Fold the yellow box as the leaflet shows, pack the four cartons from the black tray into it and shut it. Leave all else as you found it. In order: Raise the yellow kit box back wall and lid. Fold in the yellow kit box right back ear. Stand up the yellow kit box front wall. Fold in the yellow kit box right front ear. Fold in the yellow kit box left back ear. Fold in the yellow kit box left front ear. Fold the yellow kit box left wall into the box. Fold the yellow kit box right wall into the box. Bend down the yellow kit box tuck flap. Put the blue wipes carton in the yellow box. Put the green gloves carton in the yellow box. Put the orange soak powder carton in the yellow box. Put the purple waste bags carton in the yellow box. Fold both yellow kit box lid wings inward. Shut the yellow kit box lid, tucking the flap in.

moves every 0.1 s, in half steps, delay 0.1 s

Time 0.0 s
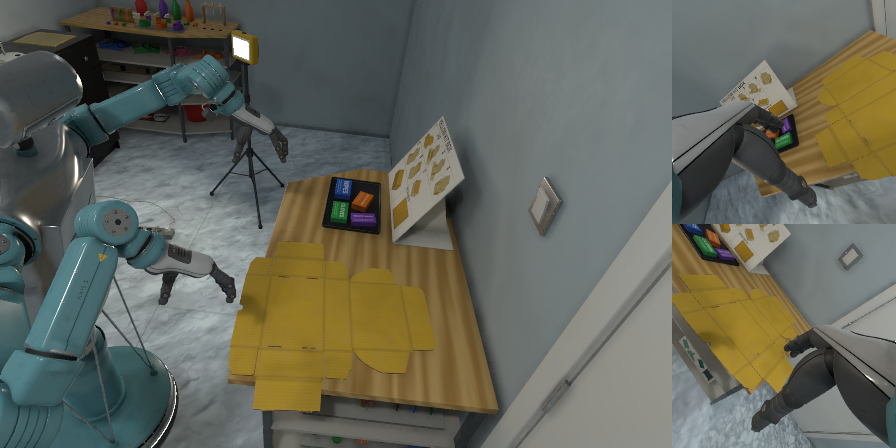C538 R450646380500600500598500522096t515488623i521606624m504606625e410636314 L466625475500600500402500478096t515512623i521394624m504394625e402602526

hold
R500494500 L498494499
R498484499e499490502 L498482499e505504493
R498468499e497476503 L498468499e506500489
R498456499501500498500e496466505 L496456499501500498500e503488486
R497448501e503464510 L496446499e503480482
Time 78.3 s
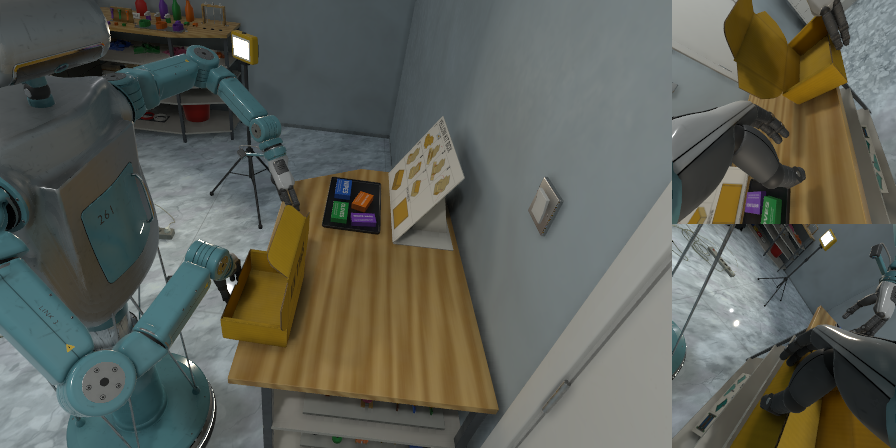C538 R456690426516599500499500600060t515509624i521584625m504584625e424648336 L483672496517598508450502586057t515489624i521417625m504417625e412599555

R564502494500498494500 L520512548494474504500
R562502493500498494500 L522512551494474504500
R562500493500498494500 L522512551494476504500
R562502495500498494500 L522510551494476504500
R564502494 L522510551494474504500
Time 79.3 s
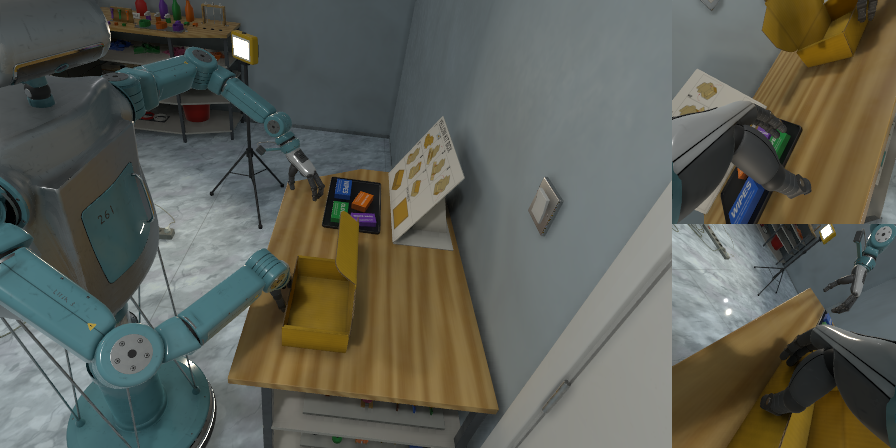C538 R488690422525597502495500600060t515509624i521584625m504584625e434641344 L494679523506600501416504554078t515500624i521407625m504407625e410600556

R465446427508492501500 L520510548494474504500
R481452403512488502500 L520510548494474504500
R491456392514486503500 L522512551495474502500e515498495
R494458391514486503500 L522512551495476502500
R494458391514488503500 L522510551494476504500
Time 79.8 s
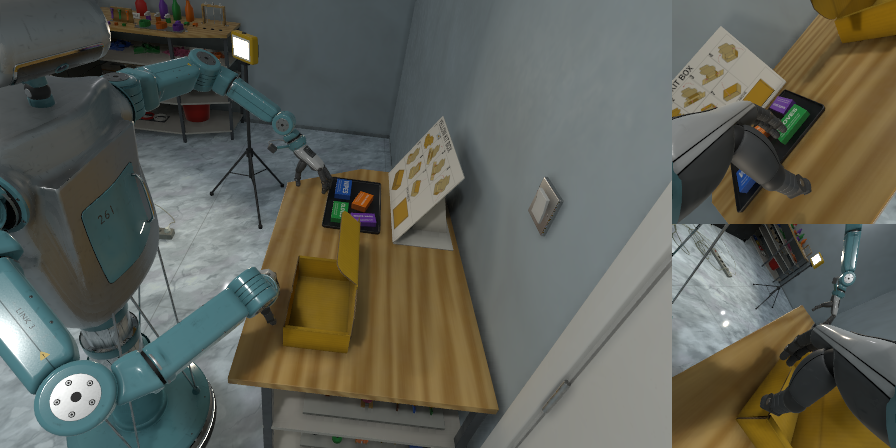C538 R482676400524596514486490598060t515509624i521584625m504584625e427637324 L499681536503600496405504532078t515500624i521407625m504407625e412601555

R496458392514488503500 L522512551496474505500
R498456392514488503500e469470452 L522512551496474505500
R499458395515486501500e474470460 L519512548494476504500
R510464412512482490500 L512508530
R519474432510480478500 L505504510500496500500
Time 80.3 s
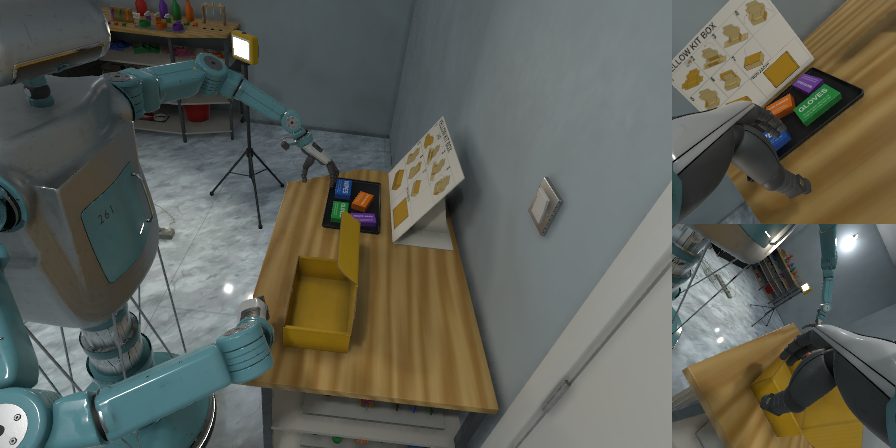C538 R481665373521593529474477594060t515509624i521584625m504584625e417630310 L504684548500600491401501510078t515500624i521407625m504407625e417603552

R526482452509480471500
R529490468506480468500
R532492478506482466500
R533492480506482466500
R531494480504482465500
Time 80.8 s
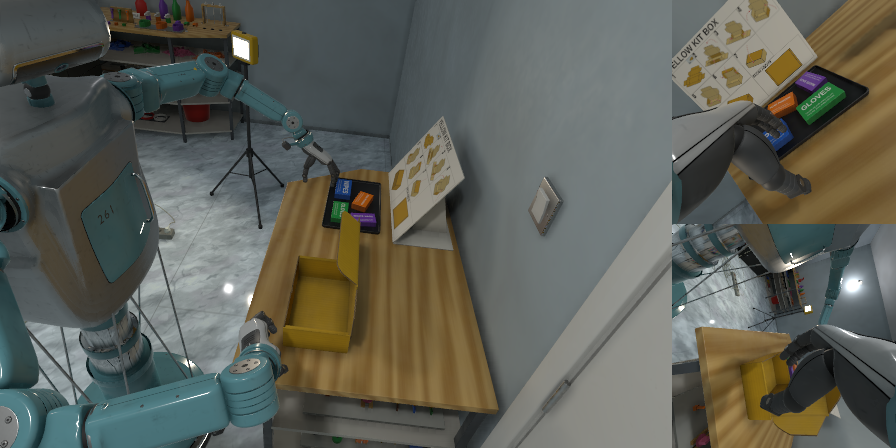C538 R489660363539582542451480585060t515509624i521584625m504584625e417629309 L505685549500600491400501510078t515500624i521407625m504407625e418603552

R533494480504482465500
R533496480506482466500
R533494480506482466500
R533496480504482465500
R530494481506482468500
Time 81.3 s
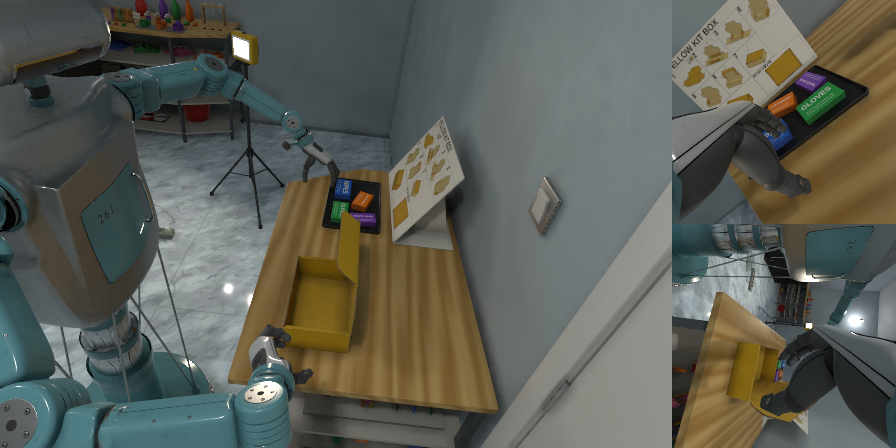C538 R499658358555564554433494574060t515509624i521584625m504584625e421630313 L505685549500600491400501510078t515500624i521407625m504407625e418603552

R519498488503490480500
hold
hold
R500498500500500500500
R500500500
R500500500
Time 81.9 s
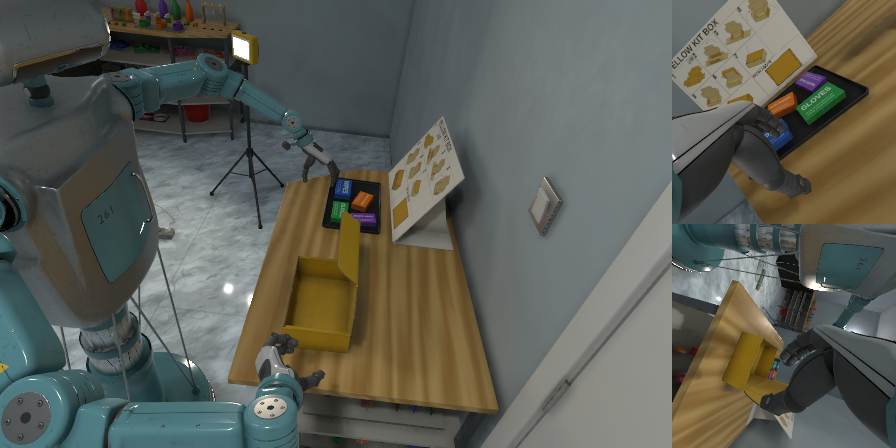C538 R502657356558556559428501570060t515509624i521584625m504584625e424629316 L505685549500600491400501510078t515500624i521407625m504407625e418603552

hold
hold
L499498502
R498498499
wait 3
B504502500
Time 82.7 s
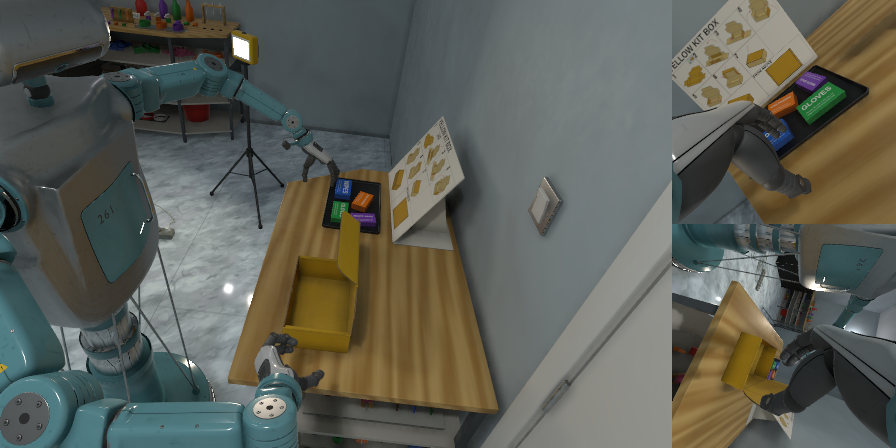C538 R502657356558556559428501570060t515509624i521584625m504584625e424629315 L504684549500600491400501510078t515500624i521407625m504407625e418603552

B515507500
B529514500
B540519500
B543520500
B537518500
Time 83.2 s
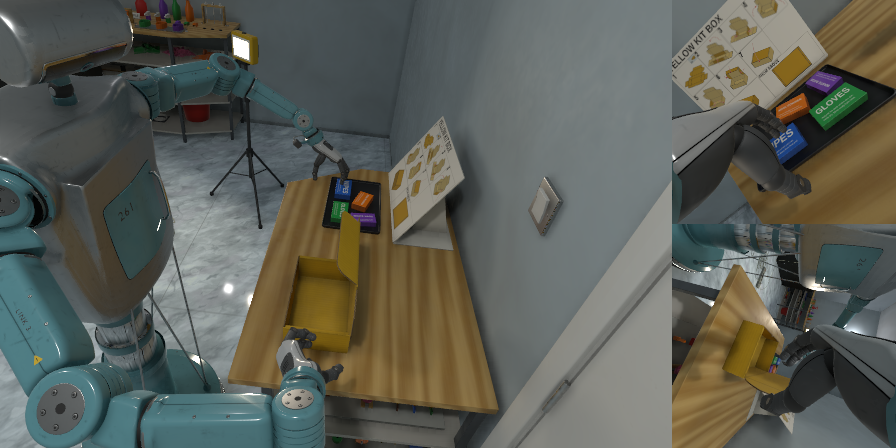C538 R513657360558556559428501570060t515509624i521584625m504584625e436629320 L516684554500600491400501510078t515500624i521407625m504407625e429603557

B524512500
B509504500
L494496498
hold
hold
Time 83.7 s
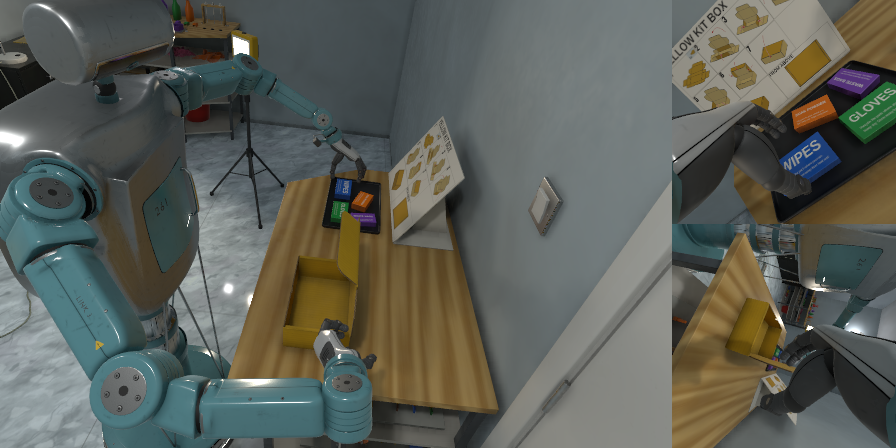C538 R525657365558556559428501570060t515509624i521584625m504584625e447629325 L528684558500600491400501510078t515500624i521407625m504407625e441603561

hold
hold
hold
L498516499t500494500i500504500m500504500
L498536499t500493500i500505500m500505500
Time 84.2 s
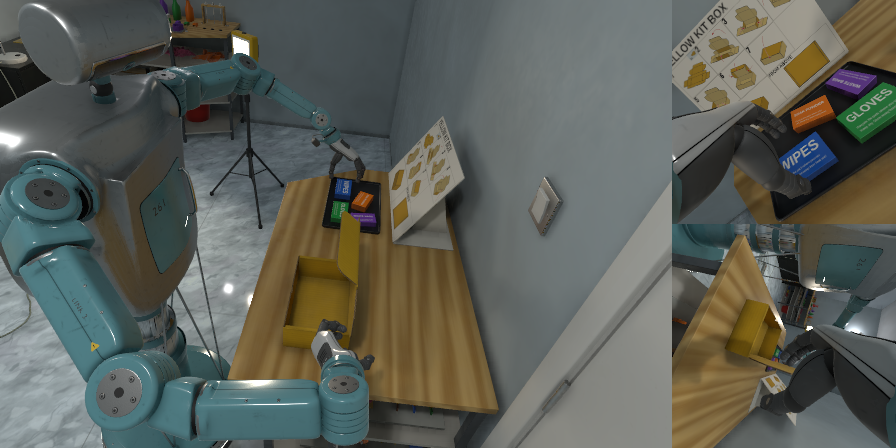C538 R525657365558556559428501570060t515509624i521584625m504584625e447629325 L527684558500600491400501510078t515500624i521407625m504407625e441603561

L498544499499500502500t500493500i500505500m500505500
L500542500t500494500i500505500m500505500
L501532498t500494500i500505500m500505500
L500522500t500494500i500505500m500505500
L500510500t500495500i500505500m500505500
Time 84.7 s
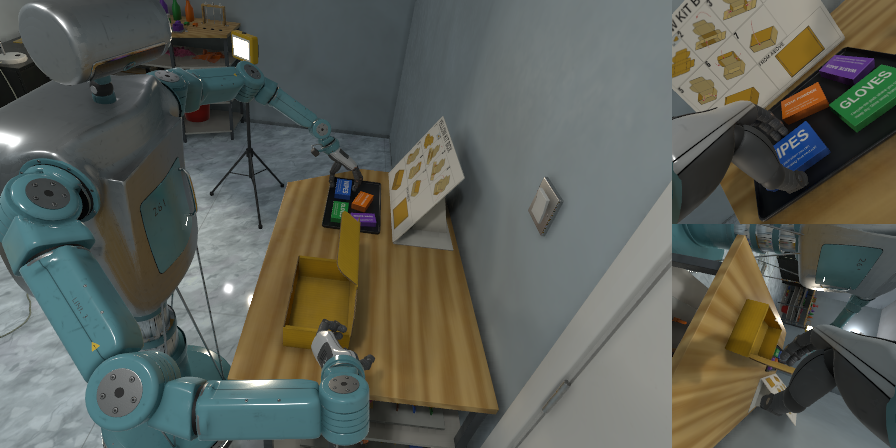C538 R525657365558556559428501570060t515509624i521584625m504584625e447629325 L527694558499600491400500510062t515491624i521415625m504414625e444609559

Lt500495500i500505500m500505500
Li500505500m500505500
Lt500501500i501500500m500501500
Lt500497500i500502500
Lt501492500i500504500m500501500
Lt501488499i499506499
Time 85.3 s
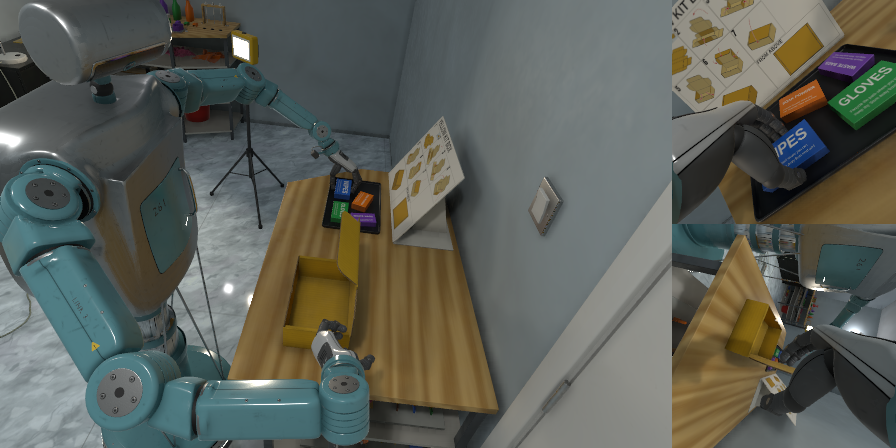C538 R525657365558556559428501570060t515509624i521584625m504584625e447629325 L527695558499600491400500510053t515488624i521419625m504419625e444609558

Lm500503499
L501492498t500489499i500508499m500505499
L498458493
L496424482
L491426450
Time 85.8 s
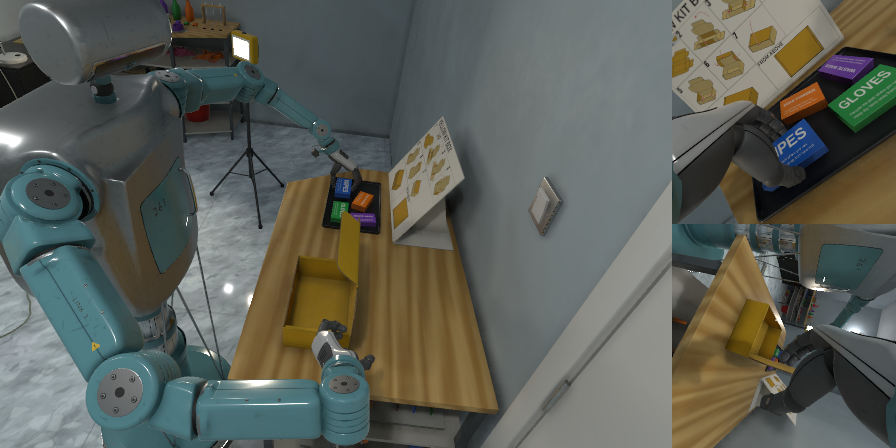C538 R525657365558556559428501570060t515509624i521584625m504584625e447629325 L527692557499600491400500510050t515485624i521420625m504420625e443607559

L487452416
L485472398
L484480396
L484482396
L484484396
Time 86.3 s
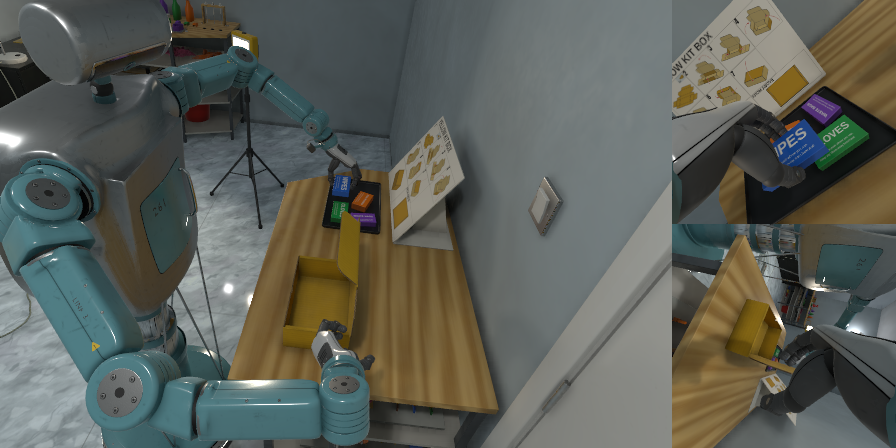C538 R525657365558556559428501570060t515509624i521584625m504584625e447629325 L523679536499600492400500510050t515485624i521421625m504420625e438599562

L484484396
L484484396
L485482396e537494480
L484484396
L484484396500498500500
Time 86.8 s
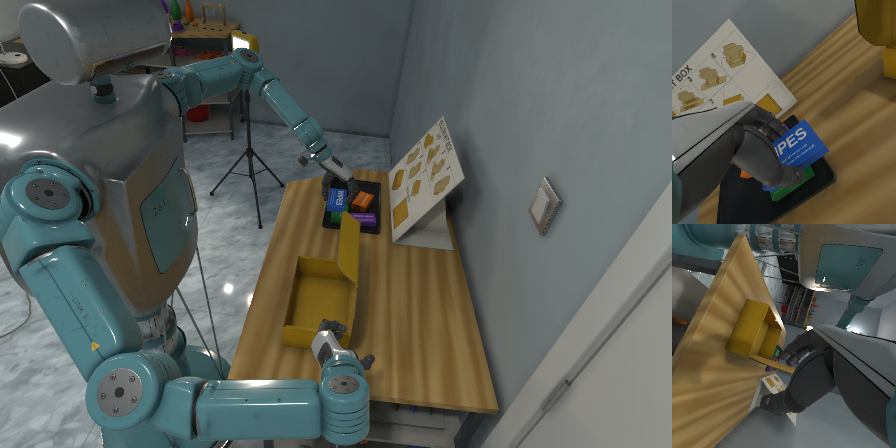C538 R525657365558556559428501570060t515509624i521584625m504584625e447629325 L519675508499600491400500510050t515485624i521421625m504420625e444598559

L484486396
L486486394
L486490394e564498443
L489496393
L491500394
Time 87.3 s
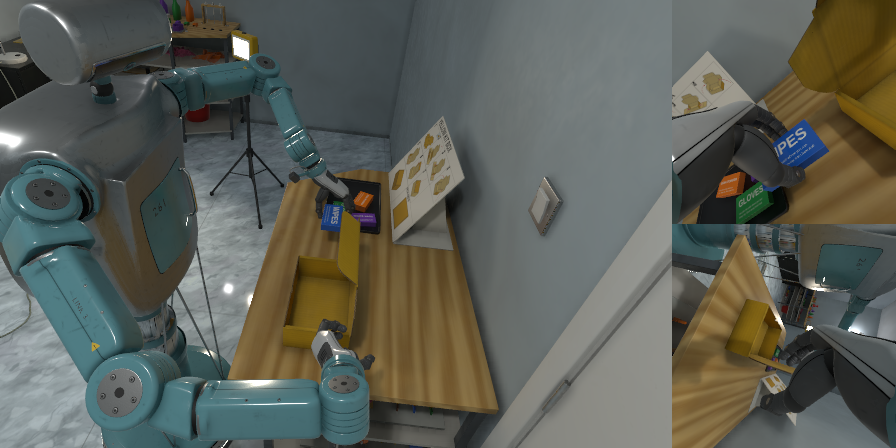C538 R525657365558556559428501570060t515509624i521584625m504584625e447629325 L515671480499600492400500509050t515485624i521421625m504420625e459599548

L491502394
L492502395e556510414
L491502394e551508408
L491502394500498500500t502489499e545512404
L491502394e536512403
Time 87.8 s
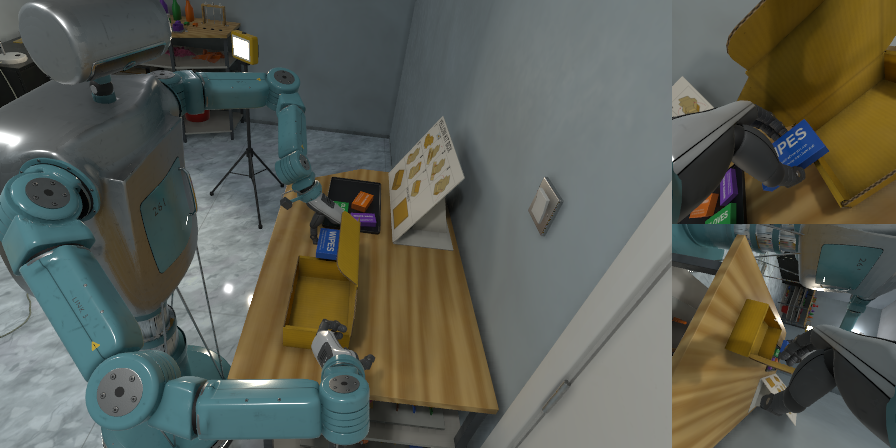C538 R525657365558556559428501570060t515509624i521584625m504584625e447629325 L513672452499600492400500509050t515485624i521421625m504420625e475601527

L492502395e528512402
L491504394e521514403
L491502392498500499500e514514399
L493500393e506512398
L491502403e500512404
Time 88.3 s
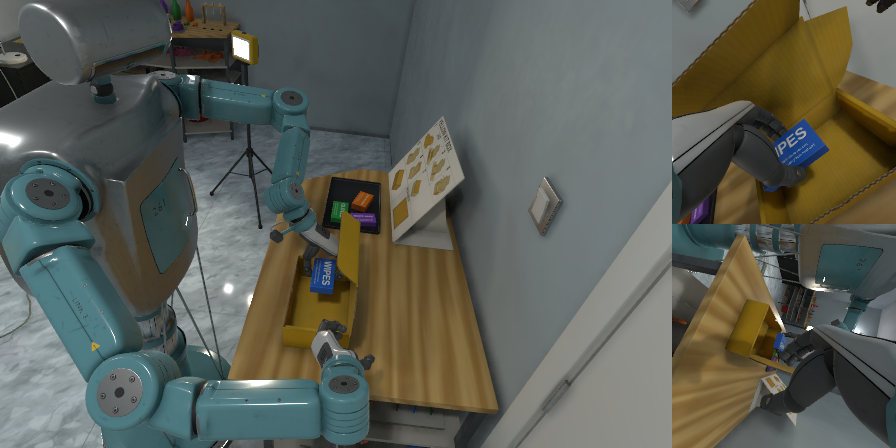C538 R525657365558556559428501570060t515509624i521584625m504584625e447629325 L510673423499600491400500508050t516485624i521421625m504420625e482605500

L493500440
L498500478
hold
hold
L499536502
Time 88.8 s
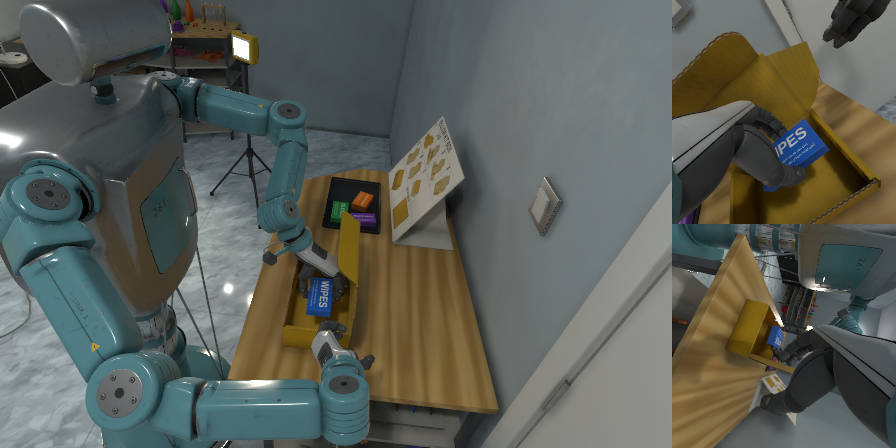C538 R525657365558556559428501570060t515509624i521584625m504584625e447629324 L509673409499600491400500508050t516485624i521421625m504420625e482606487

L500572500
L500588500t499489499m500503500e489550485
L502582501e488544487
L500558500e490532488
L498534499
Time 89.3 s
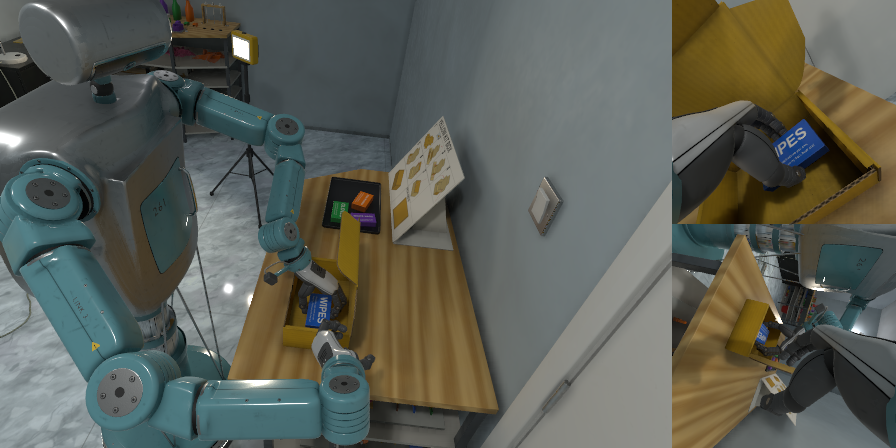C538 R525657365558556559428501570060t515509624i521584625m504584625e447629325 L510689409499600491400500508050t515485624i521421625m504420625e480616484

L499520502
L501518503500498500500
L500512500
hold
hold
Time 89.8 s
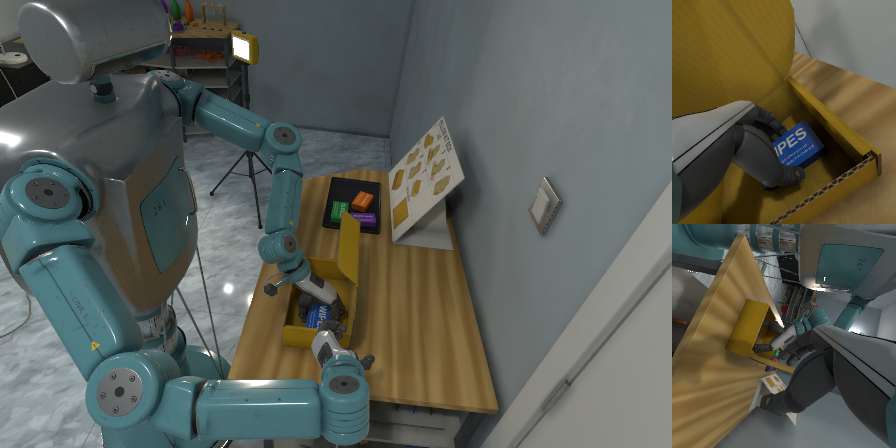C538 R525657365558556559428501570060t515509624i521584625m504584625e447629325 L509696409499600491400500507050t514485624i521421625m504420625e478620483

L500500500t502492499i499505500
L500498500t501497500i500502500m500501500
Lt500501500i500499500m500499500
L500490500t499501500
L500452500t499502500i500498500m500498500
L501410503t500502500i500498500m500497500e517446517
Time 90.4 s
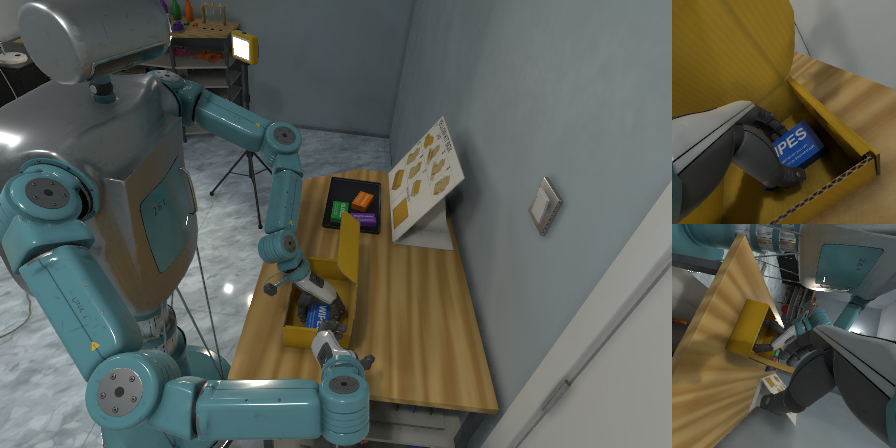C538 R525657365558556559428501570060t515509624i521584625m504584625e447629325 L509695409499600491400500507053t514487625i521419625m504419625e478619483

L501396520t500506500i500494500m500494500e519434529
L502406541t501507500i500494500m500494500e515438551
L503438572e508456576
L504470598e499474594
L506488609502502501500e491482605
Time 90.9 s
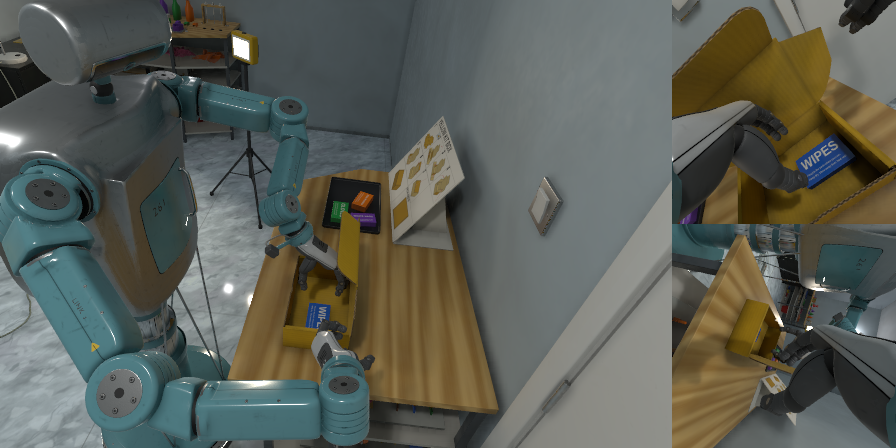C538 R525657365558556559428501570060t515509624i521584625m504584625e447629325 L510673418500600491400500507066t515494625i521413625m504412625e482605495

L505494611e482484606
L505496613e473482607
L505498613e463486604
L505498613e455486603
L505496611e448484598
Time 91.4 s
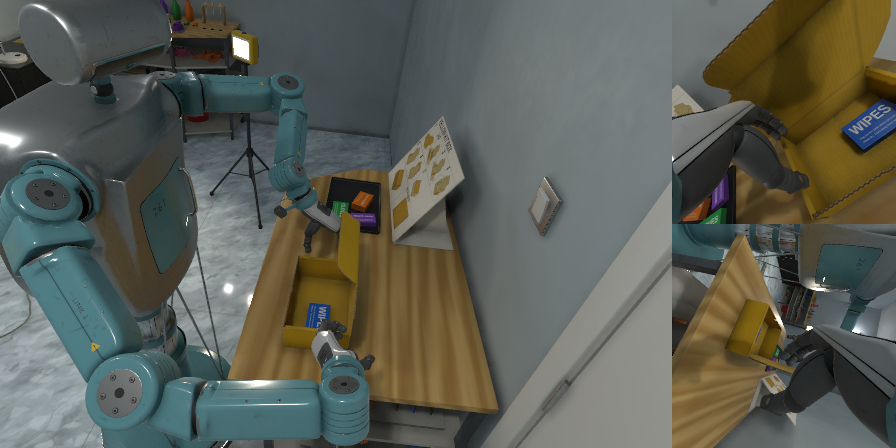C538 R525657365558556559428501570060t515509624i521584625m504584625e447629325 L511670448499600491400500508068t515495625i521412625m504412625e476601524

L505496611e439490595
L505496611500500500500e434490586
L510500610e430492578
L514506610e433494565
L521510608500502500500
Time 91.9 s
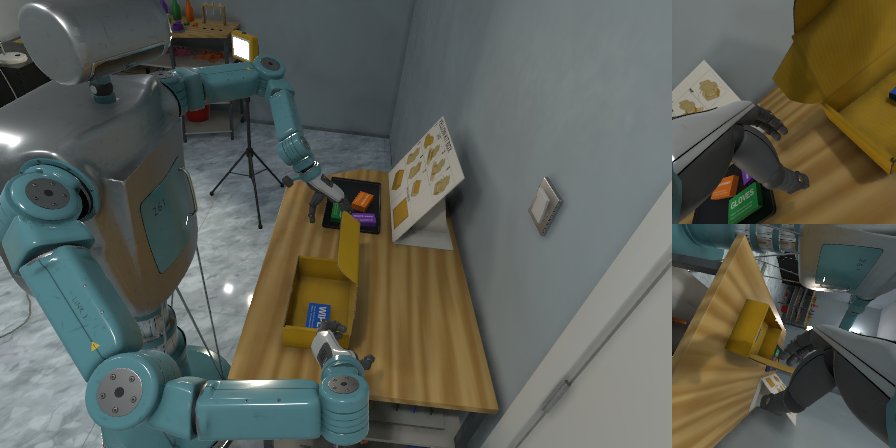C538 R525657365558556559428501570060t515509624i521584625m504584625e447629325 L512670478500600491400500508068t515495625i521412625m504412625e460598548

L523516609
L526518608
L528520607
L528520607502502501500
L525524603e481496510
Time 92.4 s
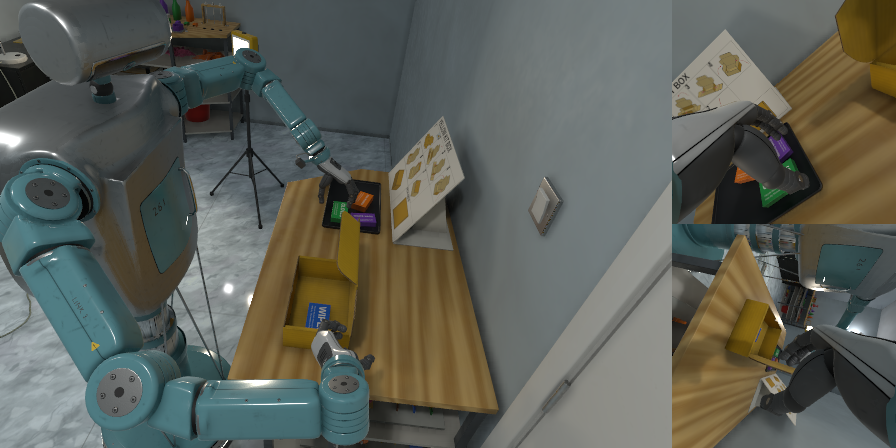C538 R525657365558556559428501570060t515509624i521584625m504584625e447629325 L519674507499600491400500509068t515495625i521412625m504412625e445598559

L520546582
L516564559
L508550531
hold
L500500500
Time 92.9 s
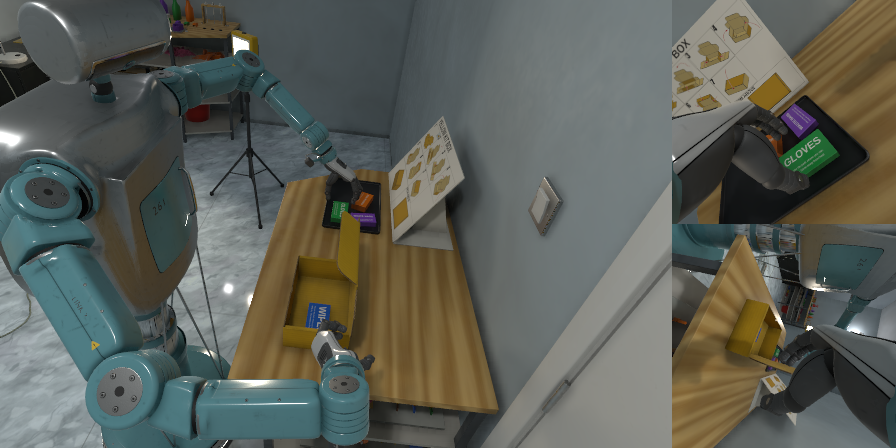C538 R525657365558556559428501570060t515509624i521584625m504584625e447629325 L524685526499600491401500510068t515495625i521412625m504412625e444600560

hold
hold
L500506504
L502512507
L500518504
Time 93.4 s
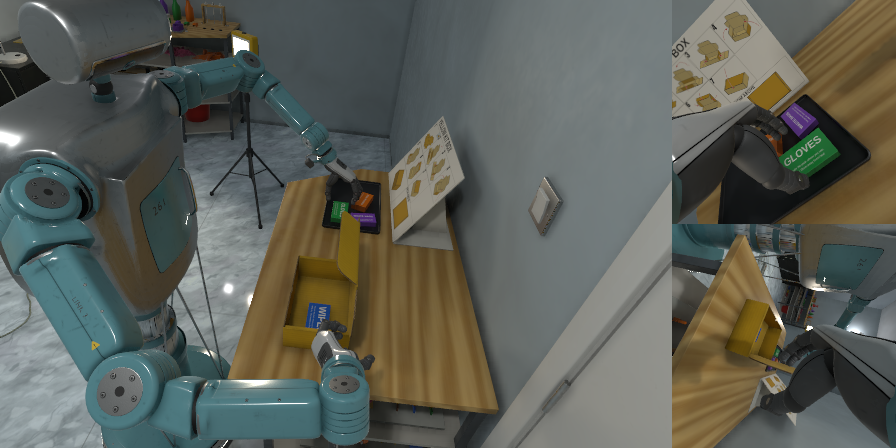C538 R525657365558556559428501570060t515509624i521584625m504584625e447629325 L524686526499600492401500510068t515495625i521412625m504412625e444601560

L499524502
L500532500
L500536500
L500526500
L500510500
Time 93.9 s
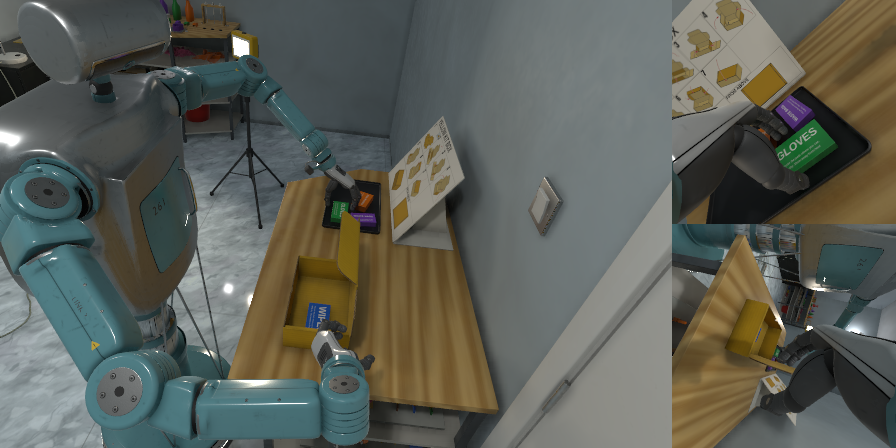C538 R525657365558556559428501570060t515509624i521584625m504584625e447629325 L524693527499600492401500510068t515495625i521412625m504412625e446604558

hold
hold
L500506500t500495500i500505500m500505500
L500512500
Li500505500m500505500
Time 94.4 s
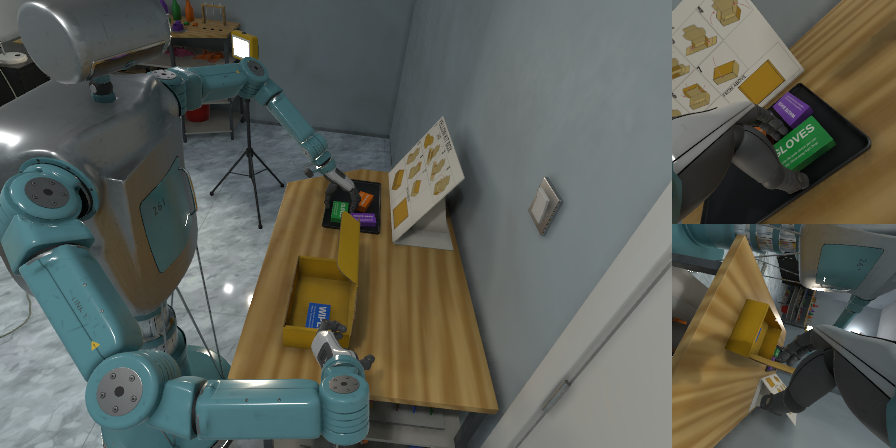C538 R525657365558556559428501570060t515509624i521584625m504584625e447629325 L524695527499600492401500510064t515493625i521414625m504414625e446605558

Lt500496500i500505500m500505500
L500500500t500496500i500505500m500505500
Lt500496500i500505500m500505500
Lt500496500i500505500m500505500
Lt500496500i500505500m500505500
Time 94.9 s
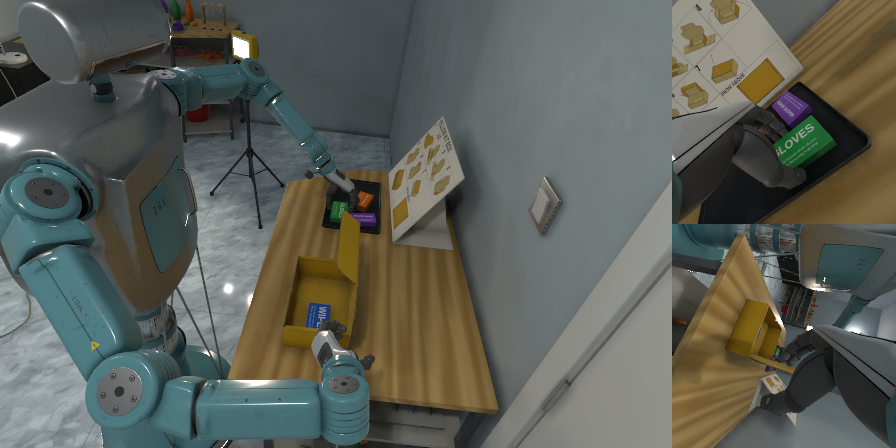C538 R525657365558556559428501570060t515509624i521584625m504584625e447629325 L524696527499600492401500510051t515487625i521422625m504421625e447605557

Lt500501500i500499500m500502500
Lt500496500i500502500
L500494500t500491499i500504499m500501499
L498458493t501488499i500507499m500503499
L496422482
L490422452t501489499i500508499m500505499e485470511
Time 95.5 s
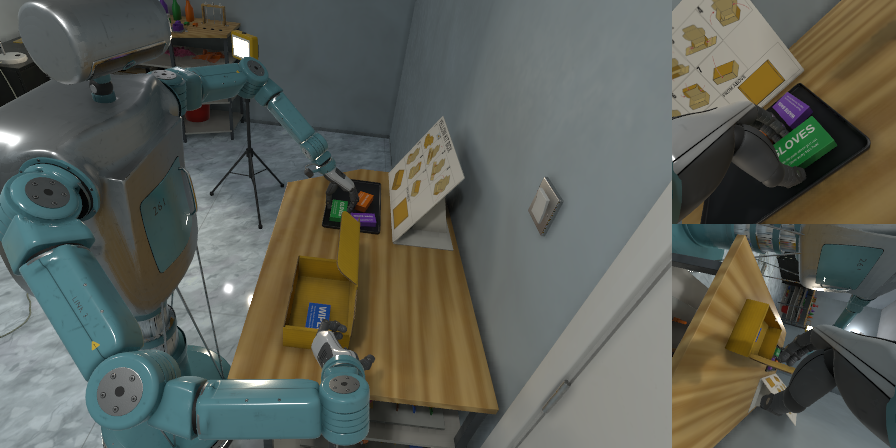C538 R525657365558556559428501570060t515509624i521584625m504584625e447629325 L524692526499600492401500510048t515486625i521423625m504423625e446604558

L484444422e502480501
L483460404e516492491
L480468399e525496486
L478472398500498500500e533496480
L478472398e540498474
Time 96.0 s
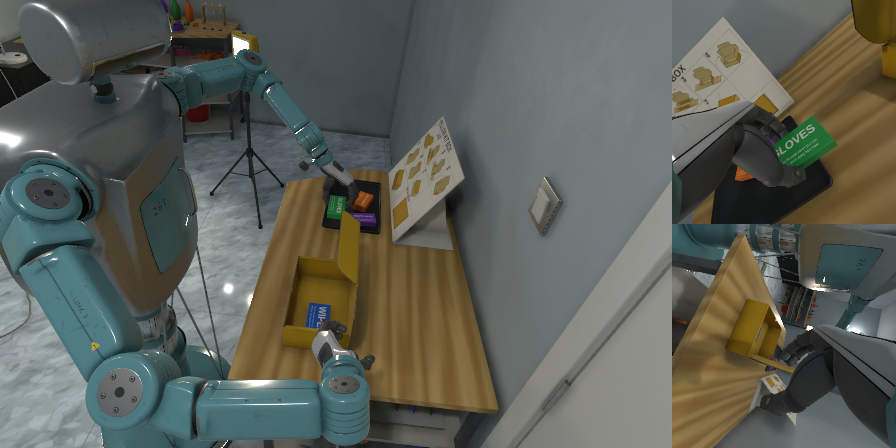C538 R525657365558556559428501570060t515509624i521584625m504584625e447629325 L520677506499600492401500510047t515486625i522424625m505423625e447599558

L481474397e547498466
L481480397497500501500e555496455
L486488394
L489496393
L491500394
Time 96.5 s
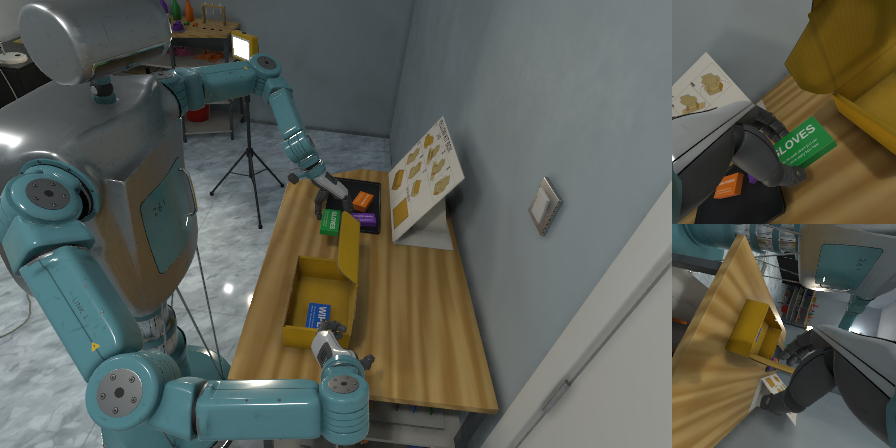C538 R525657365558556559428501570060t515509624i521584625m504584625e447629325 L515671479499600491400500509047t515486625i522424625m505424625e460599548

L491502394500498500500e561510418
L491502392e557508410
L491504392e550512407
L492504395e541512407
L492502395
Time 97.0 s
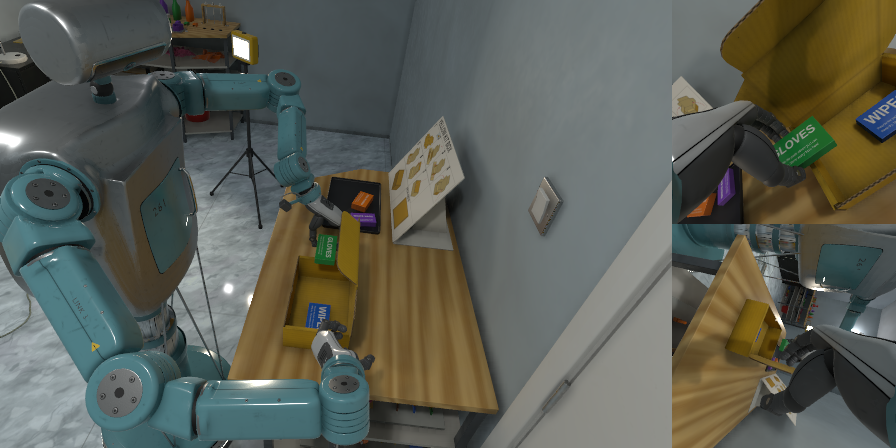C538 R525657365558556559428501570060t515509624i521584625m504584625e447629325 L512672450499600491400500508047t515486625i522424625m505424625e476602525

L491504392
L491504392
L492502395e511510395
L492502401e505506401
L493502438
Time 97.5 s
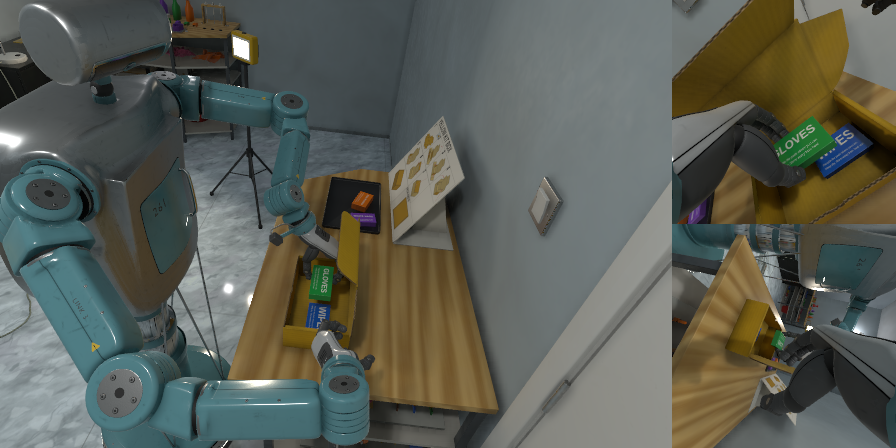C538 R525657365558556559428501570060t515509624i521584625m504584625e447629325 L510673421499600491400499508047t515486625i522424625m505424625e482606499

hold
L502498501
hold
L500504500500498500500
L500528500
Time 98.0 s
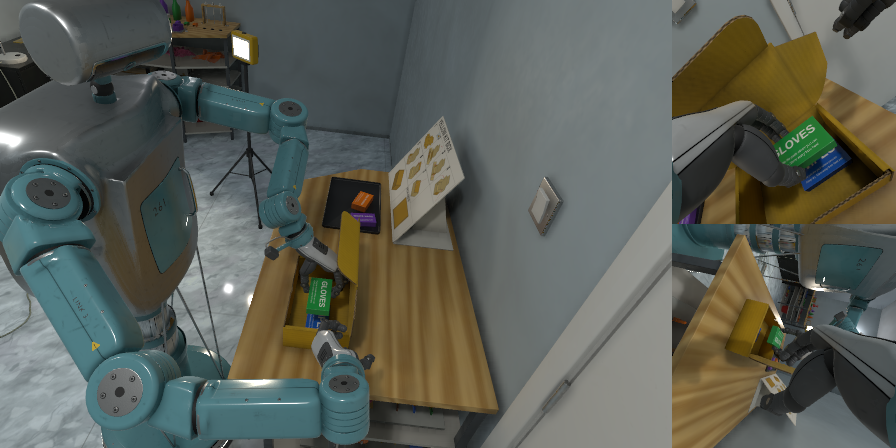C538 R525657365558556559428501570060t515509624i521584625m504584625e447629325 L510673413499600491400500508047t515486625i522424625m505424625e482607491

L500552500
L500564500
L500562500
L499546502e495522492
L500528500
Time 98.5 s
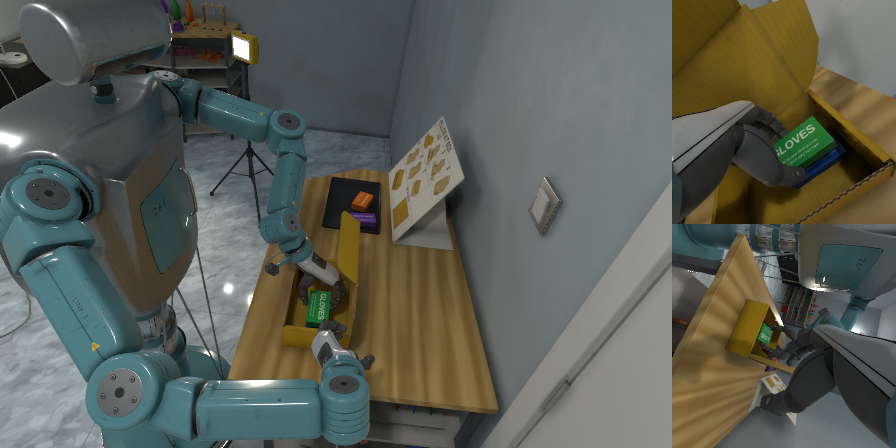C538 R525657365558556559428501570060t515509624i521584625m504584625e447629325 L510686413499600491400500507047t515486625i522424625m505424625e481615489

L500520500
L500518500
L500510500
hold
hold
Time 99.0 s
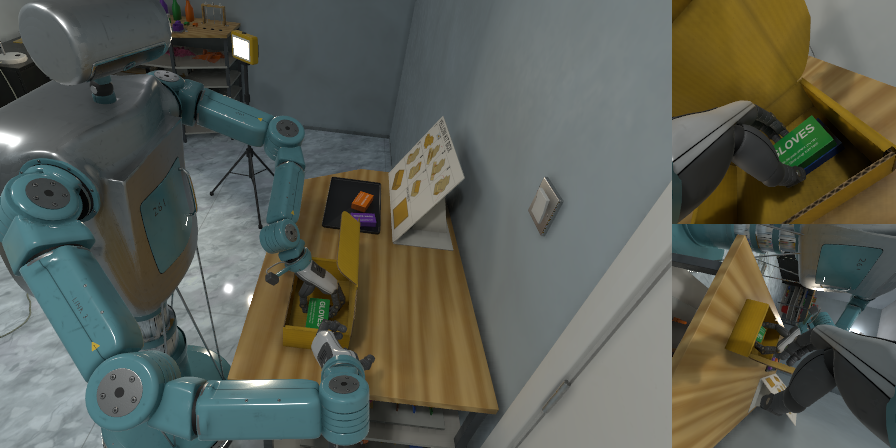C538 R525657365558556559428501570060t515509624i521584625m504584625e447629325 L510691413499600491400500507047t515486625i522424625m505424625e480617488

Lt501494500i500503500m500502500
Lt500501500i500501500m500501500
L500500500i500499500m500499500
L500492500t500502500i500498500m500498500
L499452502t500502500i500498500m500497500
L501412509t500502500i500497500m500497500e514446520
L503408533501504498500t500507500i500491500m500491500e514438544
L502428563502506501500t500508500i500489500m500490500e506448569
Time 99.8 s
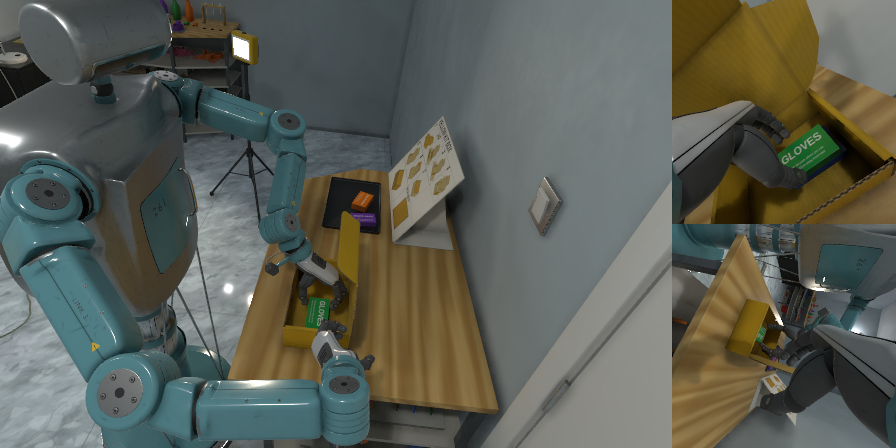C538 R525657365558556559428501570060t515509624i521584625m504584625e447629325 L510682414499600491400500507053t515489625i522421625m504420625e481612490

L504458591502506501500t500506500e497464593
L505482607502506501500e487476604
L503496612502508501500e477482607
L505494611502508501500e469482606
L505496611504508501500e461482605
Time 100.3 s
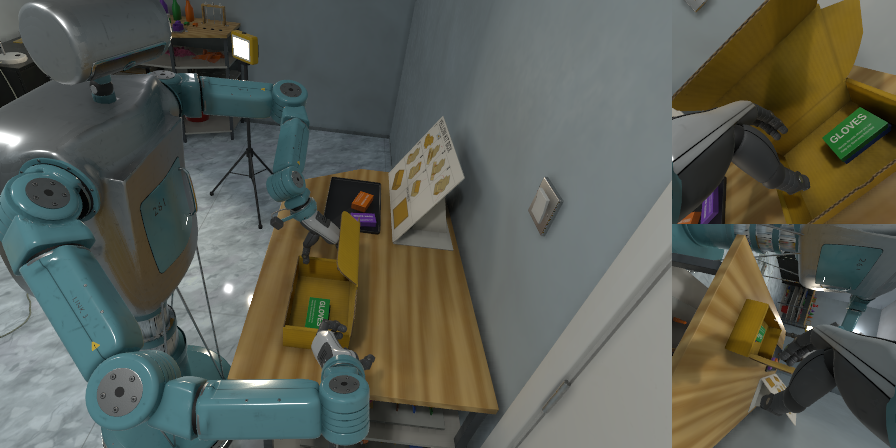C538 R525657365558556559428501570060t515509624i521584625m504584625e447629325 L511671438499600492401500513071t515496625i522410625m504411625e479602515

L505496613504506500500e452484600
L503496612503506499500e443484596
L505496611502508501500
L512498611504508501500
L519500610504508500500
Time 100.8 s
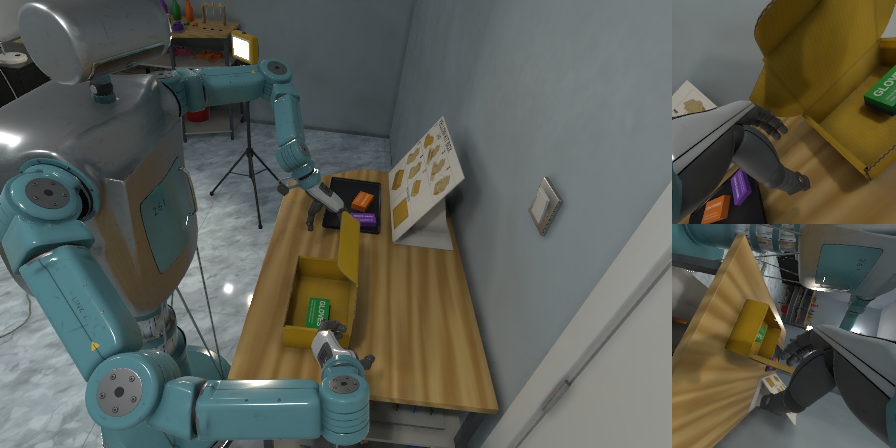C538 R525657365558556559428501570060t515509624i521584625m504584625e447629325 L512670468499600495402500520071t515496625i522410625m504411625e465598541

L531504606505508498500
L539510602507508498500e460492534
L546512599507508498500e473486522
L552512596507508498500
L553512597508508496500
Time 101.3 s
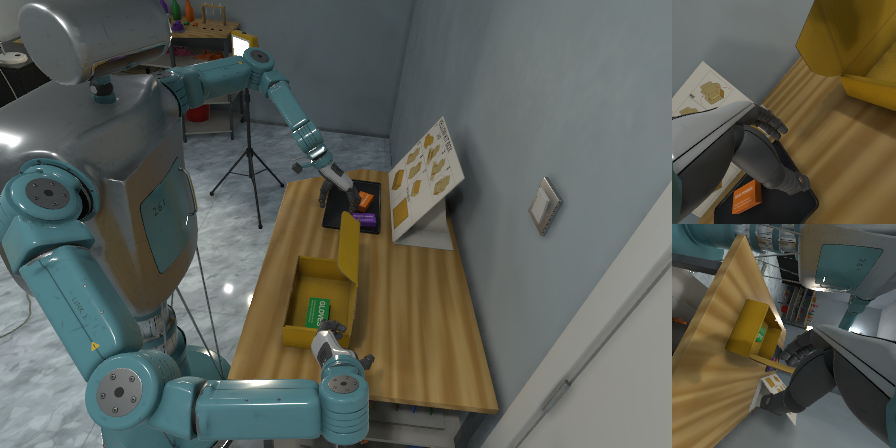C538 R525657365558556559428501570060t515509624i521584625m504584625e447629325 L520671496500600499404500527071t515496625i522410625m504411625e452596554

L553512599510510497500
L551514598510510497500
L552512596508508496500
L552514596508508496500
L550520594510510497500
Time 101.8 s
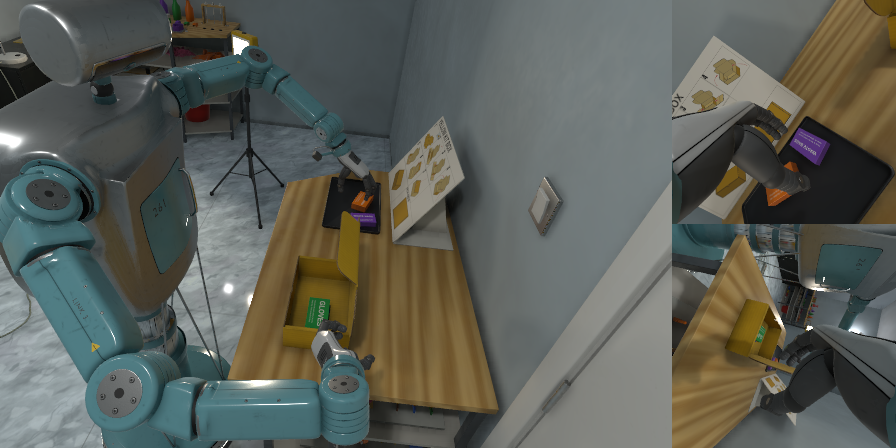C538 R525657365558556559428501570060t515509624i521584625m504584625e447630324 L534675522503600506406500535071t515496625i522410625m504411625e451596555

L540544577507508498500
L527562553505506498500
L515546529
L505518510
hold
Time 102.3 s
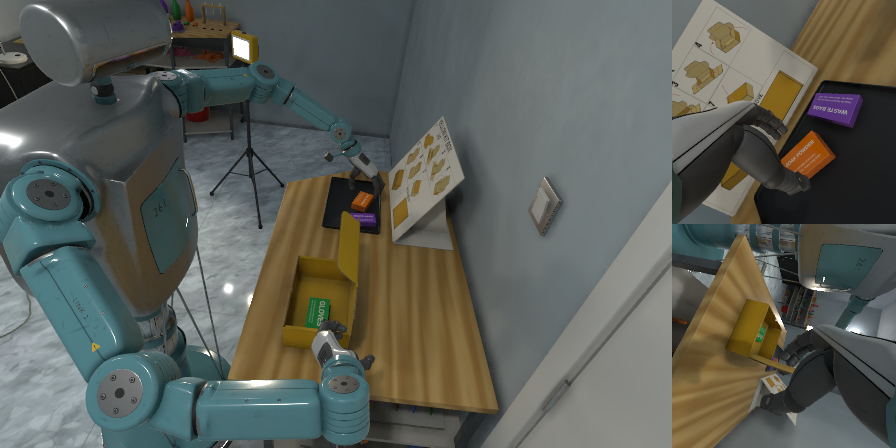C538 R525657365558556559428501570060t515509624i521584625m504584625e447630324 L543685540505599511408500540071t515496625i522410625m504411625e456606551

hold
L498514499t500499500i499503500m500503500
L498530499t500497500i499505500m500505500
L498542499
L498542499t500497500i500505500m500505500
